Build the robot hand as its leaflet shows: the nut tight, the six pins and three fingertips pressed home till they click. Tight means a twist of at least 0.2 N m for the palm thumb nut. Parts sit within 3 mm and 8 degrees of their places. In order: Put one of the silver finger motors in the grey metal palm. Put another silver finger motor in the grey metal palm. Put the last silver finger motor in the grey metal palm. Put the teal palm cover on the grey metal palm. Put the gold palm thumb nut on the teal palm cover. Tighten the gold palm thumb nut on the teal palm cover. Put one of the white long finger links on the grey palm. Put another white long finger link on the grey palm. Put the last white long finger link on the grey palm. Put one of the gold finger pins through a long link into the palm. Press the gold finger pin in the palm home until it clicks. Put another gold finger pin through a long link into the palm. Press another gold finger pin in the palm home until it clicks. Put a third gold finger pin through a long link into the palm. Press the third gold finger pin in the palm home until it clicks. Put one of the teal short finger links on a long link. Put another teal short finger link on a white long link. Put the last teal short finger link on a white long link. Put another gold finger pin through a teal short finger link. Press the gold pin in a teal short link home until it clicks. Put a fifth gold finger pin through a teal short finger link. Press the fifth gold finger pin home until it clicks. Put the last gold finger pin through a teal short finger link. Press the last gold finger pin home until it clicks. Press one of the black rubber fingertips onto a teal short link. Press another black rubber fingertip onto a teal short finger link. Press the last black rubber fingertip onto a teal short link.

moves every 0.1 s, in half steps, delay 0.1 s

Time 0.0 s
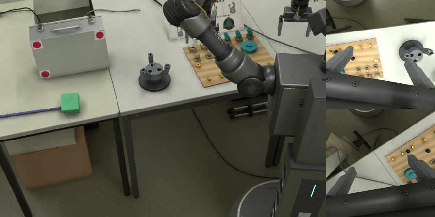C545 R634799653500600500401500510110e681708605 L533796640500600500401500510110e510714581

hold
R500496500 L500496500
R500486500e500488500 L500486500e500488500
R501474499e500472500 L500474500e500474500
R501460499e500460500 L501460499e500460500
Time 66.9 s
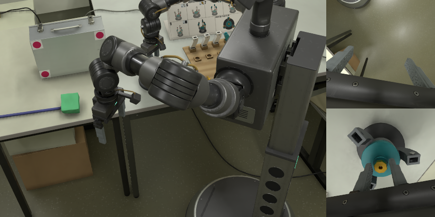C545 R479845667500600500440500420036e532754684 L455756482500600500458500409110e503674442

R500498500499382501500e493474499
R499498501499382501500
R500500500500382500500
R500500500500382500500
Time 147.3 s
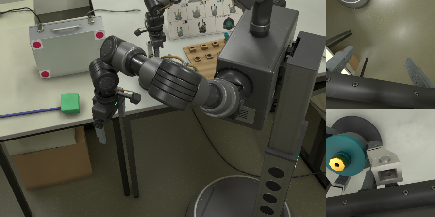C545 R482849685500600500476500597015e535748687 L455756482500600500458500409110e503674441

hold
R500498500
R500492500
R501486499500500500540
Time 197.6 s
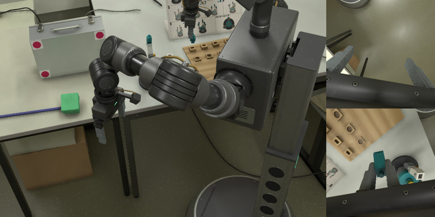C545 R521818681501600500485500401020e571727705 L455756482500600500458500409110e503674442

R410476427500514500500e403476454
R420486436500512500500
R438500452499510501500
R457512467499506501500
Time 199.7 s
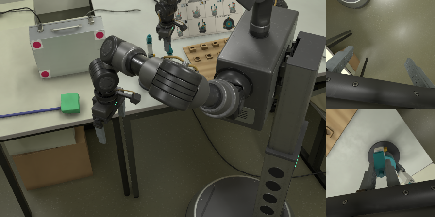C545 R496821661500600500472500404020e543727692 L455756482500600500458500409110e503675442

R500510500
R500510500
R500510500
R500508500
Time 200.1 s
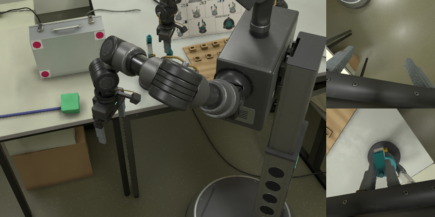C545 R496823661500600500472500404020e542728692 L455756482500600500458500409110e503675442

hold
hold
R500500500
hold
hold
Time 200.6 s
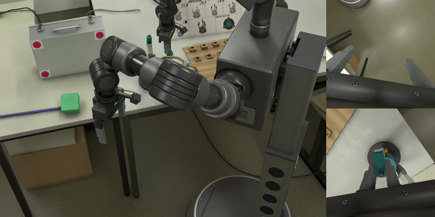C545 R496823661500600500472500404020e542729692 L455756482500600500458500409110e503675442

hold
R500500500500500500520
hold
hold
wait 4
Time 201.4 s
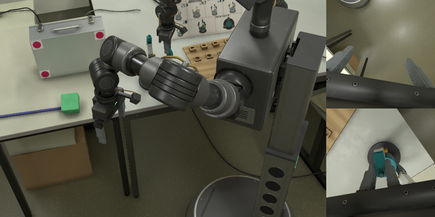C545 R496823661500600500472500404020e542729692 L455756482500600500458500409110e503675442

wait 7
R501500501
hold
hold
hold
R501490499
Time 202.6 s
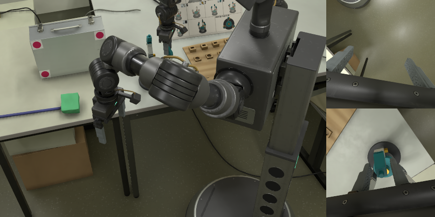C545 R496824661500600500472500404040e542729692 L455756482500600500458500409110e503675442

R501480499
R503460500
R507448501500496500500
R521448504500486500500
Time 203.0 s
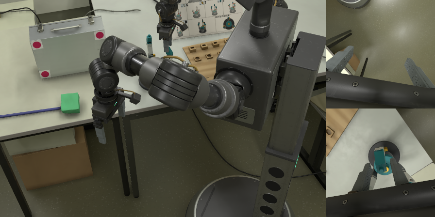C545 R497819661500600500472500404040e543727692 L454756482500600500458500409110e503675442

R540462505500476500482
R565490510499460499500
R587518514499446499500e560504533
R604540517501436499500
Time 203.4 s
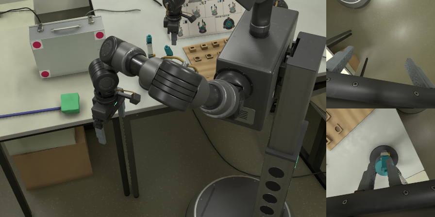C545 R506813663500600500493500400022e551722695 L454756482500600500458500409110e503675442

R609550516500432500500
R613556518500430500500
R612556516499430499500
R613556515500428500500
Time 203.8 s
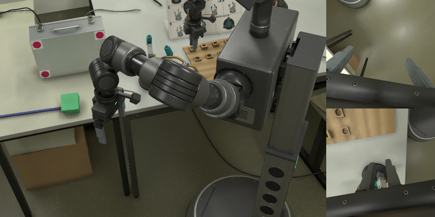C545 R526821666499600500535500406022e566728703 L455756482500600500458500409110e503675442

R612556516500428500500e592542522
R615556516501428499500
R613554515501430499500
R613556515500430500500
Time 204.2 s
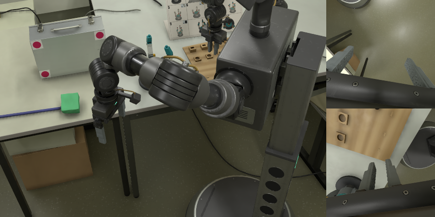C545 R552834669500600500580500440022e586737708 L455756482500600500458500409110e503675442

R613556518499428499500
R612556516499428499500e643544482
R612556516500428500500
R606558516501434501500
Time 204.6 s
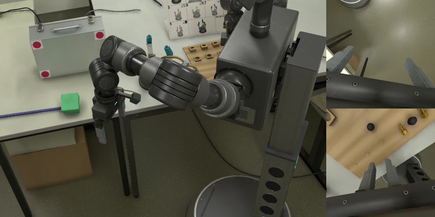C545 R572845672500600499598500480022e613747707 L455756482500600500458500409110e503675442

R592558514501440501500
R571556510500454500500
R548550508500468500500
R526540505500482500500
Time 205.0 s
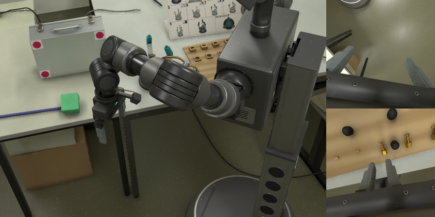C545 R591857674500600500598500521022e632748702 L455756482500600500458500409110e503675442

R510528501
hold
hold
R500500500
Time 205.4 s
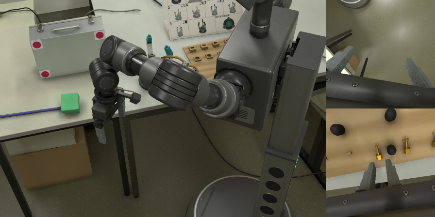C545 R595863675500600500596500529022e632749702 L455756482500600500458500409110e503675442

hold
R500502500
R499508499
R497518500
R497530500
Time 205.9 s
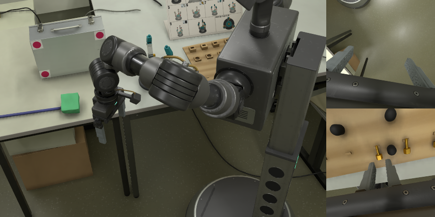C545 R595864675500600500596500528022e631749702 L455756482500600500458500409110e503675442

R497536500e479520505
R500532500
R501522499
hold
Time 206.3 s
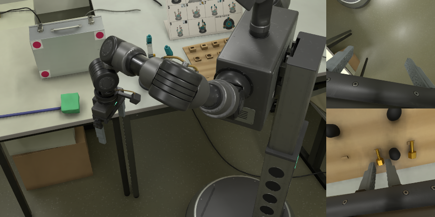C545 R594870675501600500596499528022e627753703 L454756482500600500458500409110e503675442

R500502500
hold
R500500500499498501478
hold
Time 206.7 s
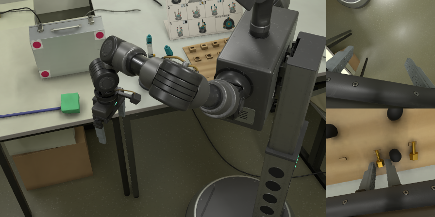C545 R594871675500600500596500528022e626754703 L455756482500600500458500409110e503675442

R501500501500500500500
hold
hold
hold
R500490500
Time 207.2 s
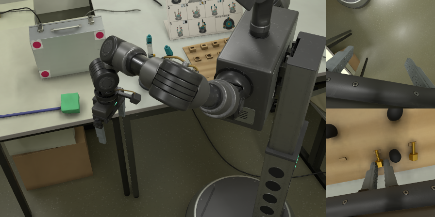C545 R594871675500600500596500529015e626754703 L455756482500600500458500409110e503675442

R499476499
R499456499
R494440497500504500500
R480428498500512500500
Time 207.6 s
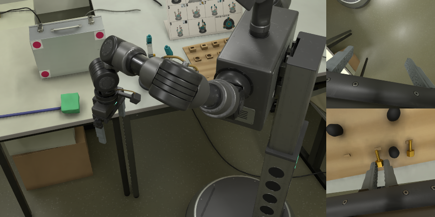C545 R594865675500600500596500529015e629751703 L455756482500600500458500409110e503675442

R460424495500522500500
R433430494499536499500
R412436493500548497500
R395440491500556497500
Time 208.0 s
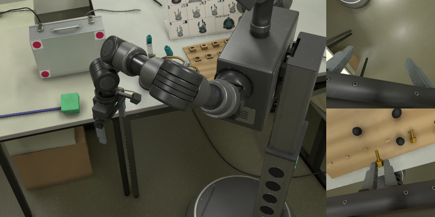C545 R587852674499600500599501514015e631748702 L455756482500600500458500409110e503675442

R387444491501560499500
R382444489501564499500e367498525
R382444487501564499500e360476518
R382444487500564500500e362446508
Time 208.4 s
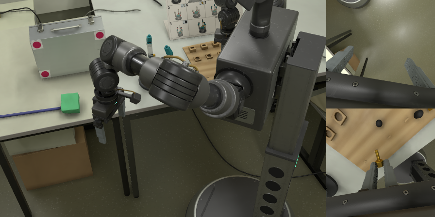C545 R562838672500600500595500468015e609750708 L455756482500600500458500409110e503675442

R382444487500564500500e367424497 Le499500499
R382442489500564500500e380422487
R385442489500564500500e394438478
R385444487500564500500e398438471
